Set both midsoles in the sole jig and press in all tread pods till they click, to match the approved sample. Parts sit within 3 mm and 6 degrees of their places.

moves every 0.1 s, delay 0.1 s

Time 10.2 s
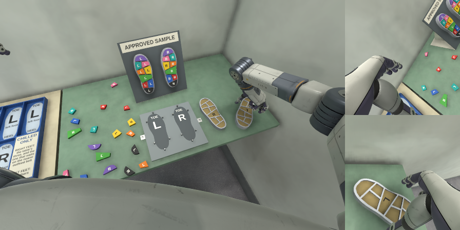C558 R594651355500600500590500457096t515491624i524604625m506603625r490540566l479539560e600575294 L381567327500600500483500401096t515512623i521394624m504394625r487393622l472396602e367580250 E510557

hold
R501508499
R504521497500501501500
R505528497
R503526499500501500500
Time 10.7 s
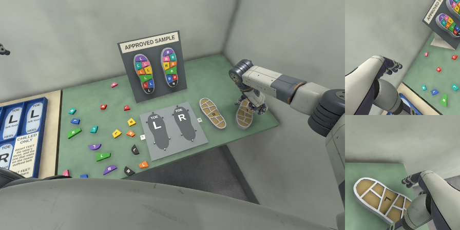C558 R595657354500600500590500456096t515491624i524604625m506603625r490540566l479539560e599579294 L381567327500600500483500401096t515512623i521394624m504394625r487393622l472396602e367580250 E510557

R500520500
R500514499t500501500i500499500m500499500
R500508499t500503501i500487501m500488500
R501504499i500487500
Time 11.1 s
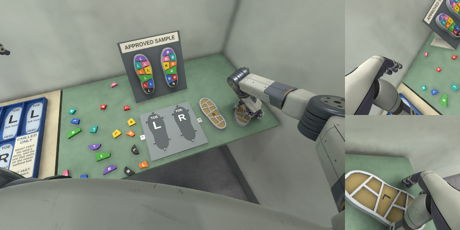C558 R595664354500600500590500456096t515490623i524603625m506602625r490540566l479539560e596582294 L381567327500600500483500401096t515512623i521394624m504394625r487393622l472396602e367580250 E510557

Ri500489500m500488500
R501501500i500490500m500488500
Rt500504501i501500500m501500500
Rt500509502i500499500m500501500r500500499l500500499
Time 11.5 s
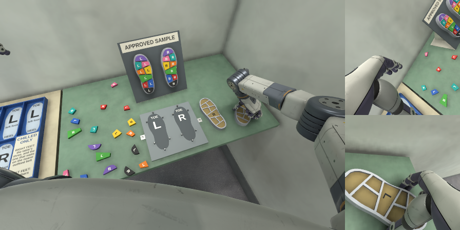C558 R595665354500600500590500456083t515490624i523588626m506589625r490540566l479539560e596582294 L381567327500600500483500401096t515512623i521394624m504394625r487393622l472396602e367580250 E510557

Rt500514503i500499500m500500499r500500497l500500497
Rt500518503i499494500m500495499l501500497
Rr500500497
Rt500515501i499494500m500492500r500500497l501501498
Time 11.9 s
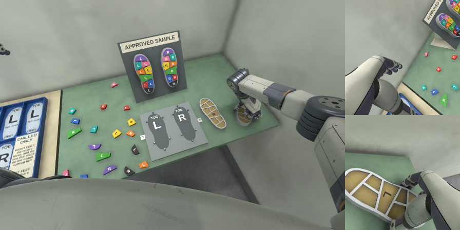C558 R595665354500600500590500456076t515497625i524586626m506589625r490540564l479539557e596582294 L381567327500600500483500401096t515512623i521394624m504394625r487393622l472396602e367580250 E510557

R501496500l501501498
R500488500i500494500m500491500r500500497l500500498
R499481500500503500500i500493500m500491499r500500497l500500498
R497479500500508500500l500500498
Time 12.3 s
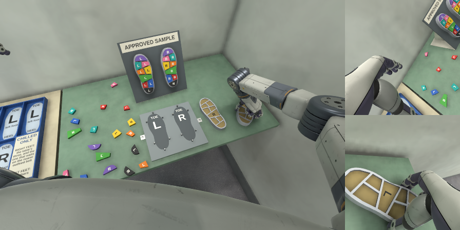C558 R596662354500600500590500456073t515499625i523586626m506589625r490540561l479540555e597581294 L381567327500600500483500401096t515512623i521394624m504394625r487393622l472396602e367580250 E510557

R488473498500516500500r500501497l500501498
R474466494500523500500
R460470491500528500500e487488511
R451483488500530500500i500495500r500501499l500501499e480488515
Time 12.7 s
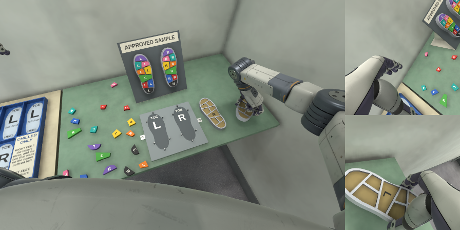C558 R588649352500600501574500433073t515499625i524585626m506588625r490541557l478541552e595575297 L381567327500600500483500401096t515512623i521394624m504394625r487393622l472396602e367580250 E510557

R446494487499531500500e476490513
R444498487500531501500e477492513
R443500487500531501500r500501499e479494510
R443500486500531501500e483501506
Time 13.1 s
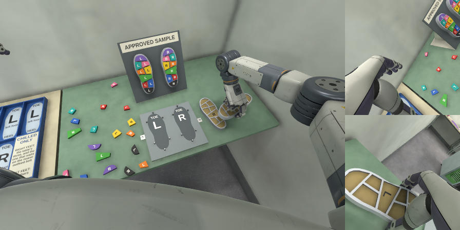C558 R565646347500600501538501408073t515499625i524585626m507588625r490541557l478541551e586572302 L381567327500600500483500401096t515512623i521394624m504394625r487393622l472396602e367580250 E510557

R443500486500531501500e486507504
R443501486500531501500
R443501486500531501500
R443500486500531501500
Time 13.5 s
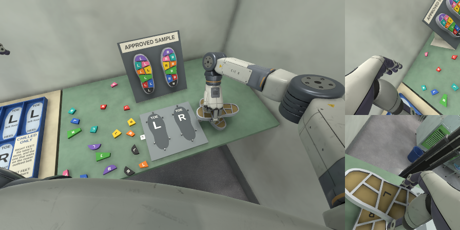C558 R541646341500600501494501400073t515499625i524585626m507588625r490542556l478541551e581575303 L381567327500600500483500401096t515512623i521394624m504394625r487393622l472396602e367579250 E510557

R443501486500531501500
R443501486500531501500
R443501486500531501500e496515496
R443500486500531501500e495515496
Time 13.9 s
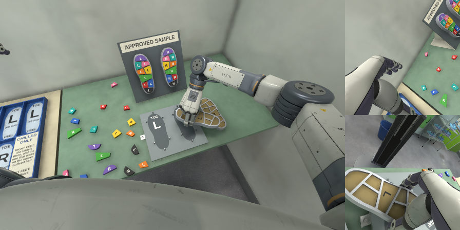C558 R521646336500600501456501410073t515499625i524585626m507588625r490542556l478541551e580578302 L381567327500600500483500401096t515512623i521394624m504394625r487393622l472396602e367579250 E510557

R444501487500531501500
R443503487501531500500
R448510487501529501500
R457517489501526501500
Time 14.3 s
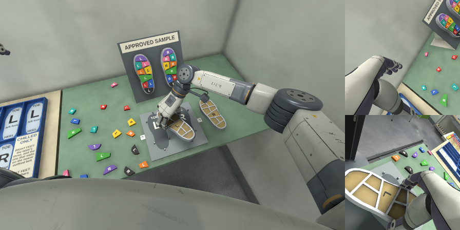C558 R494647330501600501418502442073t515499625i524585626m507588625r490542556l478541551e576584301 L381567327500600500483500401096t515512623i521394624m504394625r487393622l472396602e367580250 E510557

R471520493500520501500
R486517497500513501500
R495512499501507501500
hold
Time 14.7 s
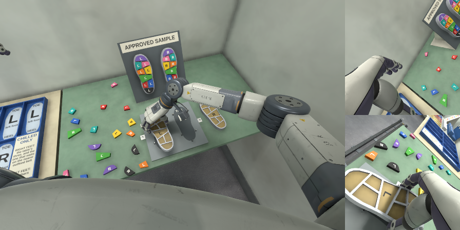C558 R484655327501600500406501465073t515499625i524585626m507588625r490542556l478541551e574588299 L381567327500600500483500401096t515512623i521394624m504394625r487393622l472396602e367580250 E510557

R500501500
hold
hold
R500501502500501500500
R499501504499502500500
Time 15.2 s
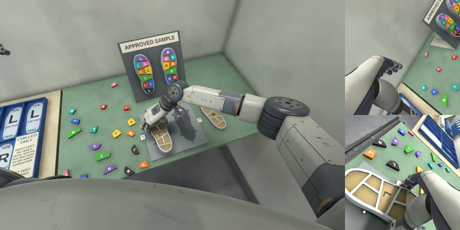C558 R484655327501600501406501466073t515499625i524585626m507588625r490542556l478541551e574589299 L381567327500600500483500401096t515512623i521394624m504394625r487393622l472396602e367580250 E510557

R499502505499502500500
R499502505499502500500
R499502505500502501500
R499502505500502501500
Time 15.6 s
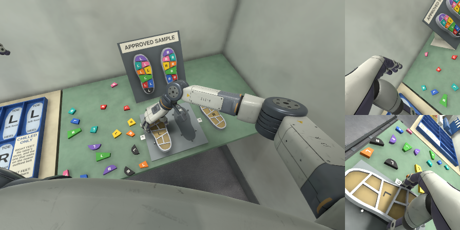C558 R483656329500600500405500469073t515499625i524585626m507588625r490542556l478541551e573589299 L381567327500600500483500401096t515512623i521394624m504394625r487393622l472396602e367580250 E510557

R499502506500502500500
R499502506499502500500
R499502505499502500500
R499502505499502500500
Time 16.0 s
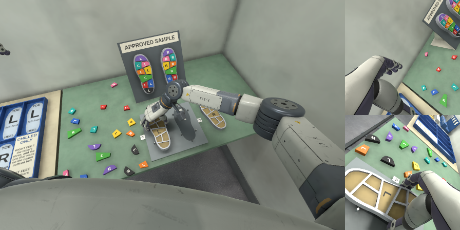C558 R483657331500600499404500471073t515499625i524585626m507588625r490542556l478541551e571590299 L381567327500600500483500401096t515512623i521394624m504394625r487393622l472396602e367580250 E510557

R499501505500502501500t501512501r499501499
R499502505500502501500
R499502506500502500500
R499502505499502500500
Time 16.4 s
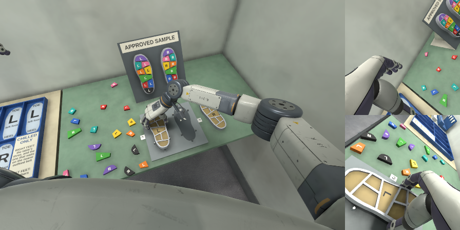C558 R482658334499600498403499475073t516499625i524585626m507588625r490543556l478542551e570590299 L381567327500600500483500401096t515512623i521394624m504394625r487393622l472396602e367580250 E510557

R499503503
R500505500
R500505499
R500505500
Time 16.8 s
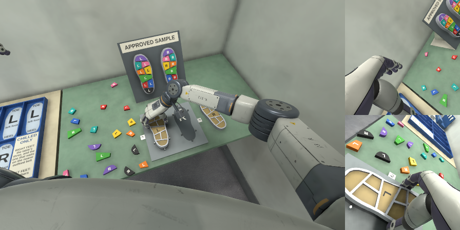C558 R482659335499600497403498476073t516499625i524585626m507588625r490543556l478542551e569591299 L381567327500600500483500401096t515512623i521394624m504394625r487393622l472396602e367580250 E510557

R500505500
R500505500
R500505500
R500505500
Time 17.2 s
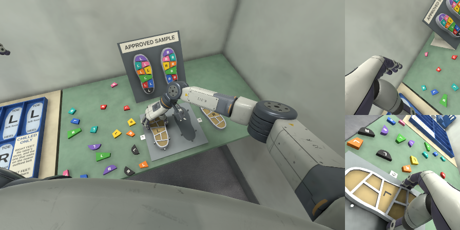C558 R482662335499600498403498476073t516499625i524585626m507588625r490543556l478542551e568592298 L381567327500600500483500401096t515512623i521394624m504394625r487393622l472396602e367580250 E510557

R500506500
R500500500t499515501i499493500m499491500
hold
hold
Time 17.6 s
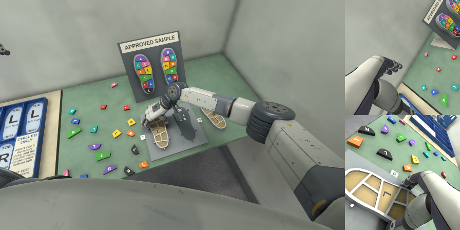C558 R482662335499600498403499476073t515498625i524585626m506587625r490543556l478542551e568592299 L381567327500600500483500401096t515512623i521394624m504394625r487393622l472396602e367580250 E510557

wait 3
Rt500513501i500494500m500492499
Rt500506501i500497500m500496500
Rt500499500i500501500m500501500
Rt500497500i500503500m500503500
Rt500496500i500505500m500505500
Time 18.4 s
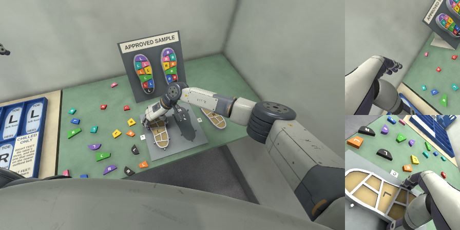C558 R482662335499600498403498476075t515497625i523586626m506588626r490543556l478542551e568592298 L381567327500600500483500401096t515512623i521394624m504394625r487393622l472396602e367580250 E510557

Rt500493499i500517499m500516500r500499502l500499502
Rt500492498i500515500m500518500r500498506l500499503
Rt500495498i500511499m500517498r500499504l501497504
Rm500505499r501498504l501499505
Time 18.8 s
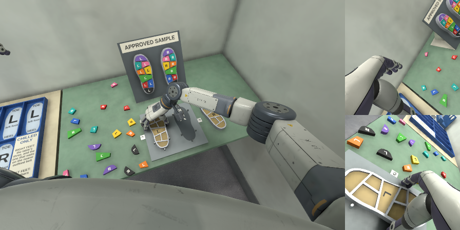C558 R482662335499600498403498476096t515488623i524603625m506607625r490541560l478540554e568592298 L381567327500600500483500401096t515512623i521394624m504394625r487393622l472396602e367580250 E510557

R500491500t500502501m500498500r500499505
R500479500t500505502i500499500m500495501r500499505l501500504
R503473501i500498500m500494501
R507475502500498500500m500495500
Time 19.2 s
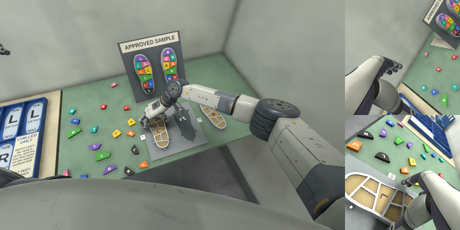C558 R483655335499600498403498476095t515492624i523598627m506604626r490540565l479539559e570589300 L381567327500600500483500401096t515512623i521394624m504394625r487393622l472396602e367580250 E510557

R525478507500497500500t500504501i500504499m500499500
R545482513501496500500t500500499m501500500
R560489517501495500500t500502501m500499500
R564495518500494500500t500498499i500503499m500500499
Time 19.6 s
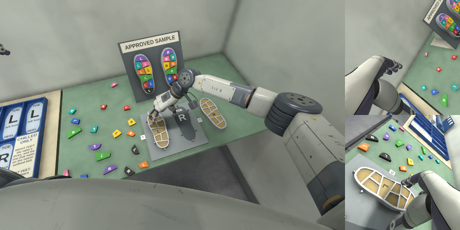C558 R496648339499600499404499471092t515494625i523601626m506602626r490540566l479539559e579585300 L381567327500600500483500401096t515512623i521394624m504394625r487393622l472396602e368580250 E510557

R564500518500494499500t500503501i501500500m500499500
R563500518500495499500t500499500i500501500m500499500
R563500518500495499500
R564500519500495499500
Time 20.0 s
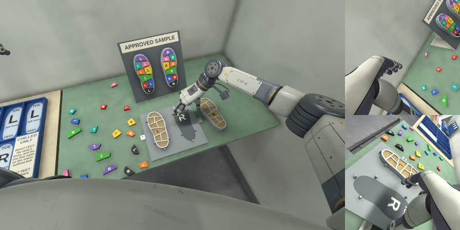C558 R527647347499600500407499463093t515494625i524602625m506601625r490540566l479539559e593582296 L381567327500600500483500401096t515512623i521394624m504394625r487393622l472396602e367580250 E510557

R560503517500495499500i500499500
R551506515501495500500
R535509510501496500500i500498500
R521511506
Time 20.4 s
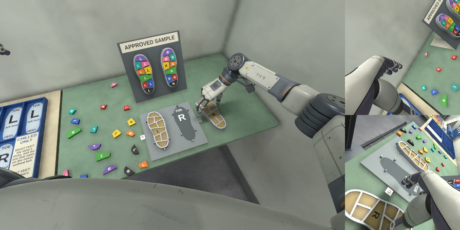C558 R547649353499600500410499457093t515493625i523601625m506601625r490540566l479539559e596581295 L381567327500600500483500401096t515512623i521394624m504394625r487393622l472396602e367580250 E510557

R508509502500499499500
hold
R500500500
hold
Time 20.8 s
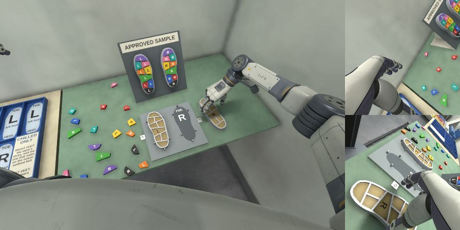C558 R551652354500600500410500456092t515493625i523600625m506601625r490540566l479539559e595582295 L381567327500600500483500401096t515512623i521394624m504394625r487393622l472396602e367580250 E510557

R500500500
R501507499
R502516498
R501521498
R501522499
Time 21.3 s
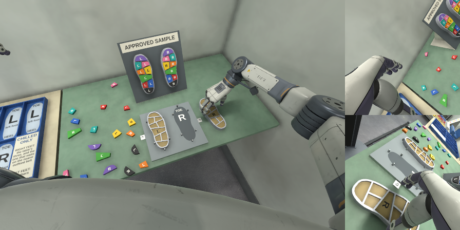C558 R551656354500600500410500456092t515493625i523600625m506601625r490540566l479539559e593584295 L381567327500600500483500401096t515512623i521394624m504394625r487393622l472396602e367580250 E510557

R500519500
R500514500
R500508500
hold
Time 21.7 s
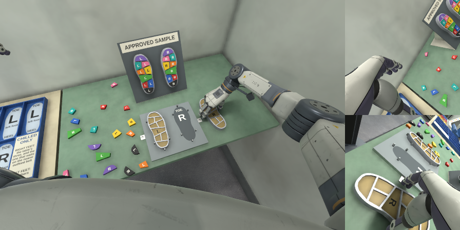C558 R551663354500600500410500456092t515493625i523600625m506601625r490540566l479539559e590587295 L381567327500600500483500401096t515512623i521394624m504394625r487393622l472396602e367580250 E510557

hold
Rt500501500i500498500m500498500
Rt500510500i500488500m500488500
Rt500510500m500488500
Rt500509499i500489500m500488500
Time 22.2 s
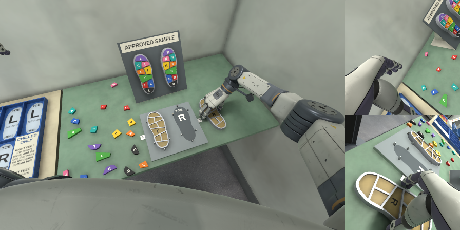C558 R551664354500600500410500456079t515499625i523593626m506594625r490540566l479539559e590587295 L381567327500600500483500401096t515512623i521394624m504394625r487393622l472396602e367580250 E510557

Rt500509499i500490500m500489500
Rt500498500i500495500m500501500
Rt500502500i500501500m500499500
Rt500510501i500499500m500498500r500501499l500500499
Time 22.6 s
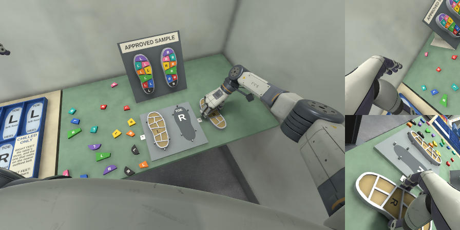C558 R551664354500600500410500456068t515502624i523585626m506587626r490540566l479539559e589587295 L381567327500600500483500401096t515512623i521394624m504394625r487393622l472396602e367580250 E510557

Rt500518500i500496500m500493499r500500497l500500497
Rt500519500i500493500m500491499
Rt501516500r500500497
R500494500t501516499i499492499m500490498r500500497l501501497
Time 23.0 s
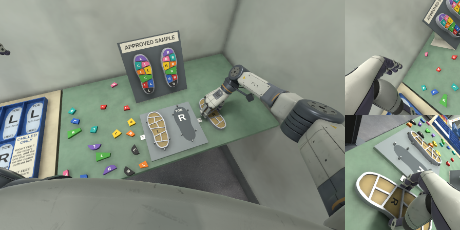C558 R551663354500600500410500456066t515506625i524586626m506588626r490540563l479539557e589587295 L381567327500600500483500401096t515512623i521394624m504394625r487393622l472396602e367580250 E510557

R500487500t501515499
R499481500i499493500m500491499r500500497
R498480498499501500500t501516499r500501497l500500498
R488475495499502500500
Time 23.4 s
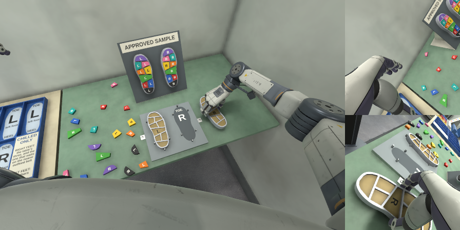C558 R551659354500600501410500456065t515505625i523585625m506587625r490540560l479540554e592585295 L381567327500600500483500401096t515512623i521394624m504394625r487393622l472396602e367580250 E510557

R475470491500503500500r500501498l500501498
R463475487500504500500
R456486483500504500500
R452496482500504500500r500501499l500501499
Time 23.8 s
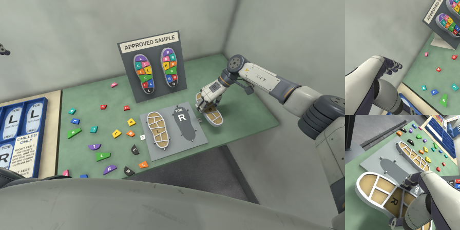C558 R542648350500600500408500460065t516506624i523585626m506587625r490541557l479541552e598581294 L381567327500600500483500401096t515512623i521394624m504394625r487393622l472396602e367580250 E510557

R451501482500504501500
R456508484500503501500
R464514487500503500500r499501499
R476516491500503500500
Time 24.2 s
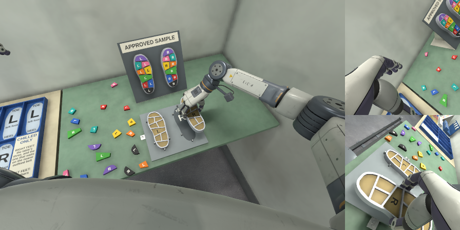C558 R520649342500600500406500465065t516506624i523585626m506587625r490542556l478542551e593584295 L381567327500600500483500401096t515512623i521394624m504394625r487393622l472396602e367580250 E510557

R489514495
R497509499
R500504500
hold
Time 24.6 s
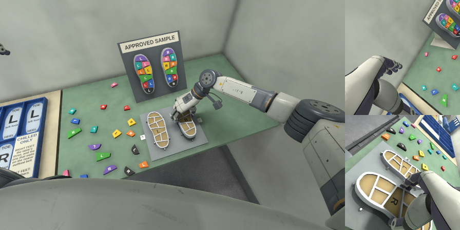C558 R515654340500600500406500467065t516506624i523585626m506587625r490542556l478542551e591586295 L381567327500600500483500401096t515512623i521394624m504394625r487393622l472396602e367580250 E510557

hold
hold
R501502500500500501500
R502504501
R502505501499500501500
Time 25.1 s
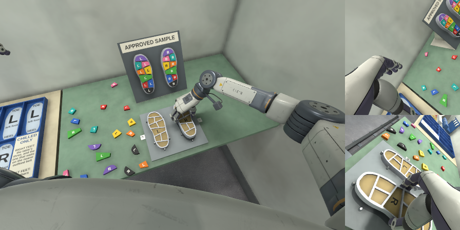C558 R516655340499600500406500467065t516506624i523585626m506587625r490542556l478542551e591587294 L381567327500600500483500401096t515512623i521394624m504394625r487393622l472396602e367580250 E510557

R501505501499500501500
R501506500499500501500
R501505500
R500505500
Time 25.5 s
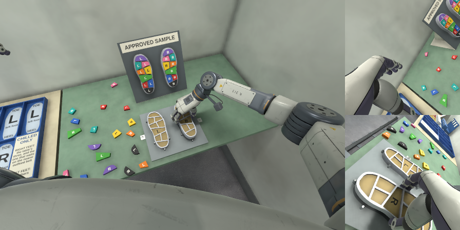C558 R516657341498600499406498467065t516506624i523585626m506587625r490542556l478542551e590589294 L381567327500600500483500401096t515512623i521394624m504394625r487393622l472396602e367580250 E510557

R500505500
R500505500
R500505500
R500505500
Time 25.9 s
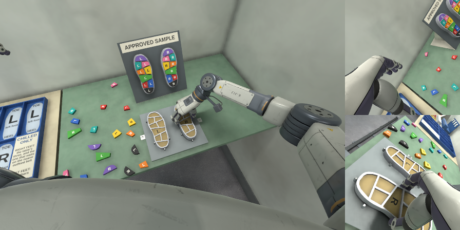C558 R516659341498600499406498467065t516506624i523585626m506587625r490542556l478542551e589589294 L381567327500600500483500401096t515512623i521394624m504394625r487393622l472396602e367580250 E510557

R500505500
R500505500
R500505500
R500504500
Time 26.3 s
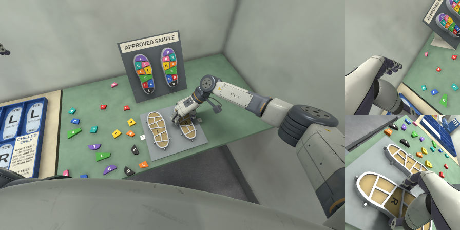C558 R516661341498600499406498467065t516506624i523585626m506587625r490542556l478542551e589590294 L381567327500600500483500401096t515512623i521394624m504394625r487393622l472396602e367580250 E510557

R500500500
hold
hold
hold
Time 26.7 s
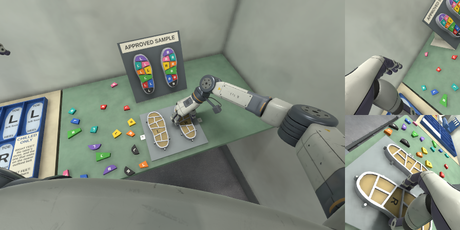C558 R516661341498600499406498467065t516506624i523585626m506587625r490542556l478542551e589590294 L381567327500600500483500401096t515512623i521394624m504394625r487393622l472396602e367580250 E510557

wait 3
Lm500503500
Li498500500m500520498r500513502l500503502
Li496500500m500547483r501546492l502524507
Li495500500m502556459r502561468l506556494
